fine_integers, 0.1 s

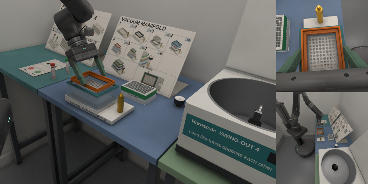R 447 157 932, 36 -45 -82, -78 -63 0, 93. Base. Camera 368 -595 1281, 29 84 -47, 96 -28 9
44677,15701,93169,24943,-11949,7876,9333,0,0,0

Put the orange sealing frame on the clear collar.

44669,15695,92961,24950,-11936,7874,8472,7,3,-2
